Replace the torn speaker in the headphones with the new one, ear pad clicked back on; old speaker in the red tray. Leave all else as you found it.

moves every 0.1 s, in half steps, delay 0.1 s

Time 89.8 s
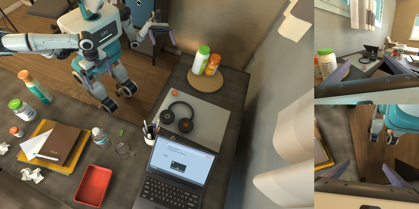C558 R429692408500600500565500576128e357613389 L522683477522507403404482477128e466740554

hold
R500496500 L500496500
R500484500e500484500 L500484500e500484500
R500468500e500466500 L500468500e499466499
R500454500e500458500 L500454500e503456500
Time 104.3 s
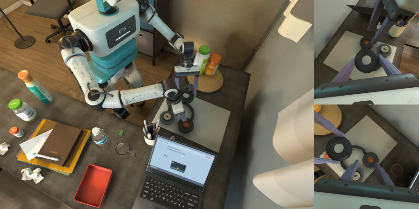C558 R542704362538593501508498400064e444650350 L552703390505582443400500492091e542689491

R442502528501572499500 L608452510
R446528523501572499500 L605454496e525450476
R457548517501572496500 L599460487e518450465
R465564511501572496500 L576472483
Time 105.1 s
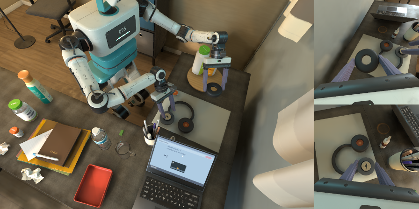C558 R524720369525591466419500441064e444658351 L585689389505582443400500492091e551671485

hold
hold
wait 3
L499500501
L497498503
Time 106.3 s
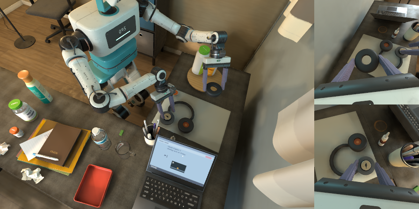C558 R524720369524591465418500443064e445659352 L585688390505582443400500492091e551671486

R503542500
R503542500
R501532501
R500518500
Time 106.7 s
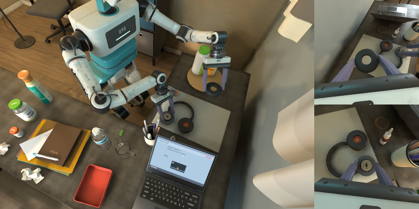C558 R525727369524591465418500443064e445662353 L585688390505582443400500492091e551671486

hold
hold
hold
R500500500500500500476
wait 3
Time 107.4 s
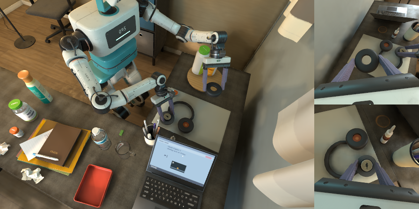C558 R525729369524591465418500443064e444663353 L585688390505582443400500492091e551671486

hold
hold
hold
hold
R500484500
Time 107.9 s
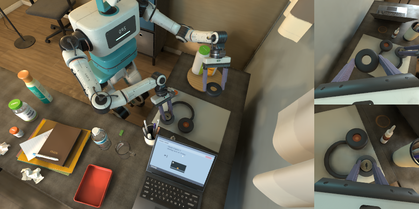C558 R525729369524591465418500443043e444663353 L585688390505582443400500492091e551671486

R500456500500498500500
R500424500500496500500
R501396501500494500500
R499380499501490501500
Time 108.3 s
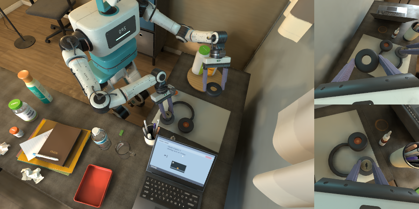C558 R525720369525590465419500442043e444659352 L585688390505582443400500492091e551671486

R491374495501490501500
R481378482500490500500
R468386467500488500500
R453396454500488503500
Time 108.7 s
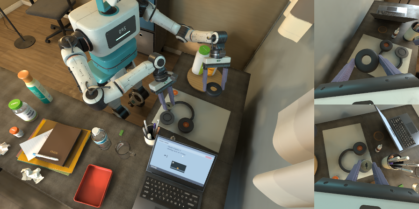C558 R523692367527591468423500436043e442646349 L585688390505582443400500492091e551671486

R441408443500490503500e432444473
R431420433501490501500e410448471
R425430428500490500500e403464476
R422442423500490500500
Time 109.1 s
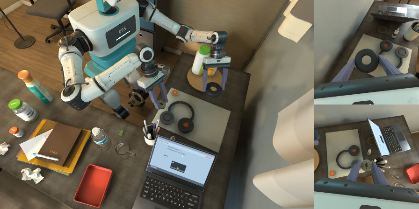C558 R508669353530591471430500429043e421633341 L585688390505582443400500492091e551671486

R417454418500490503500
R413468417500490503500
R412478416500490500500
R412488413500490500500
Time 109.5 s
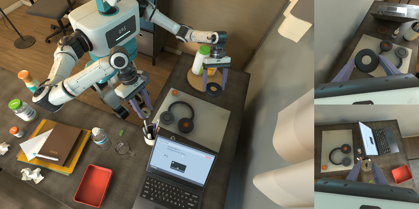C558 R489660335532591474436500423043e399634340 L585688390505582443400500492091e551671486

R410496412500490503500
R410506412500488503500
R409516413499488501500
R412530416499490501500
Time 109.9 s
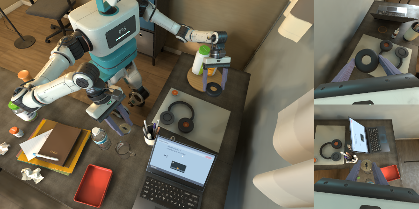C558 R472660318533591477442500418043e385636342 L585688390505582443400500492091e551671486

R418546421500490500500
R425566428500488500500
R432582435499488501500
R443594444500488503500
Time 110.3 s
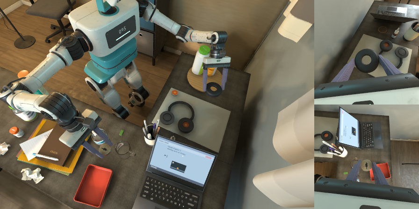C558 R453670300535591480449501414043e370640347 L585688390505582443400500492091e551671486

R451604452499490501500
R456610457499490501500
R457610458500490500500
R459610459500490500500
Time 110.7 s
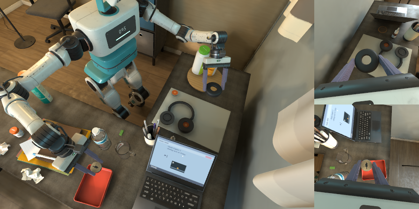C558 R441693289536592483457500410043e363642351 L585688390505582443400500492091e551671486

R457608461499490501500
R465590467499492501500
R474564476499494501500
R485538486
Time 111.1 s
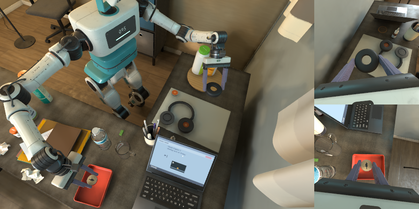C558 R432716280537592486464500407043e365645350 L585688390505582443400500492091e551671486

R494514495
hold
hold
hold
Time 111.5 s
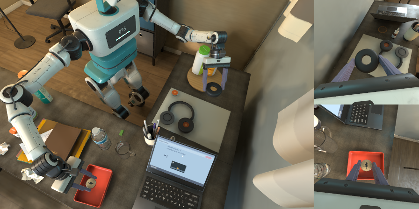C558 R430721278536592486465500406043e366646350 L585688390505582443400500492091e551671486

R500516500
R500534500
R501542501
R501542501
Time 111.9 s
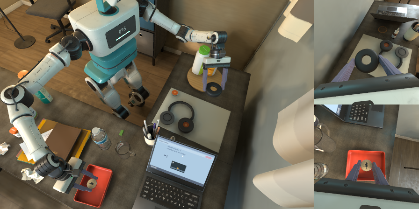C558 R431725278536592486465500406043e366647350 L585688390505582443400500492091e551671486

R500538500
R499532499
R500524500
R500518500
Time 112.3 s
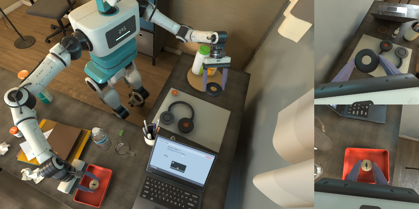C558 R431734278536592486465500406043e368650349 L585688390505582443400500492091e551671486

R500510500
hold
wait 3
R499500501
hold
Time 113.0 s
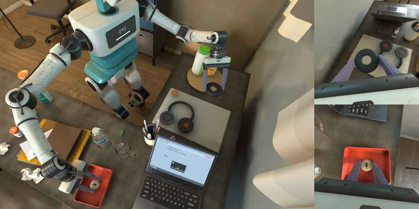C558 R431735278536592486465500406043e368650349 L585688390505582443400500492091e551671486

hold
hold
R499500499501500499521
hold
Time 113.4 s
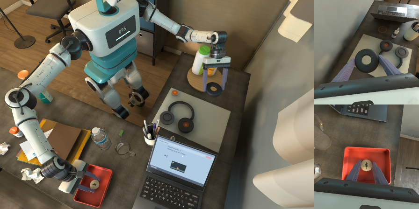C558 R430735279536592486465500406043e368650349 L585688390505582443400500492091e551671486

hold
hold
hold
hold
R500486500
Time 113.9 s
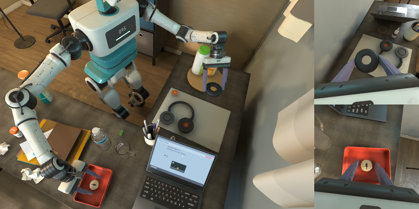C558 R430735278537592487465500406064e368650349 L585688390505582443400500492091e551671486

R500460500
R500428500499498501500
R501400501500496500500
R504384504500494500500
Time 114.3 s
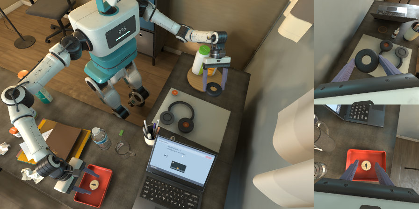C558 R430723278537592487466500406064e366648349 L585688390505582443400500492091e551671486

R509380511500494500500
R518386525500494500500
R534396545500492500500
R549412562501492501500
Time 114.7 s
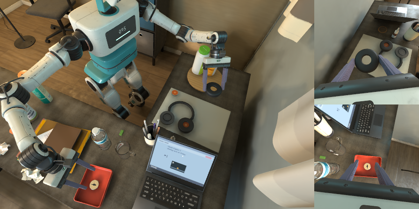C558 R434698283537592488470499405064e364643351 L585688390505582443400500492091e551671486

R560428574503492500500
R566440582501494499500
R569448588500494500500e511490494 Le500500500
R572456590500492500500
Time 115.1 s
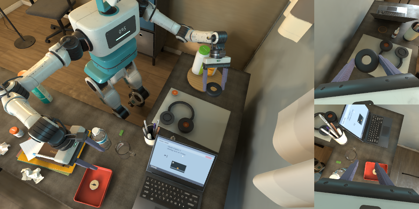C558 R447682300538592490475499403064e364642351 L585688390505582443400500492091e551671486

R574462590501492499500
R575470593503492500500
R575476596503492500500
R578484596501494499500
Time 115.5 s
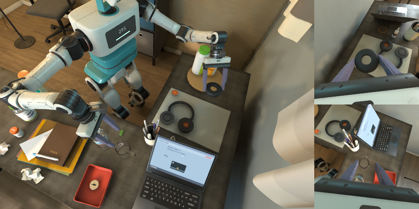C558 R465673323538592492481499402064e373641346 L585688390505582443400500492091e551671486

R578492596501494499500e557492479
R576496597501492499500
R576498597501492499500
R576500595503494500500
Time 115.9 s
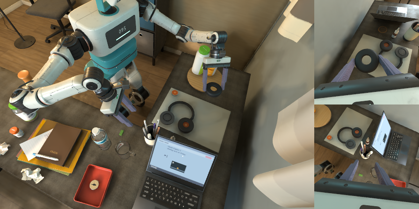C558 R480672342539592494486499401064e383639342 L585688390505582443400500492091e551671486

R578500596501494501500
R576502597500492500500
R576504597501492499500e598488500
R576510595501494499500e595488506
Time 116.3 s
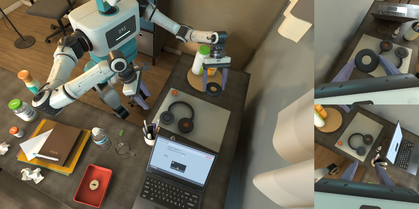C558 R497672363538592496491500400064e404638339 L585689390505582443400500492091e551671486

R575518593501494499500
R573528595500492497500
R570540592500492500500
R569548588500494500500
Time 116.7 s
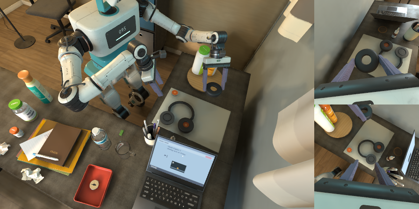C558 R514677385539592498496500400064e427637342 L585688390505582443400500492091e551671486

R569556585501494499500
R564566581501492499500
R561574575500492497500
R555584567500494497500
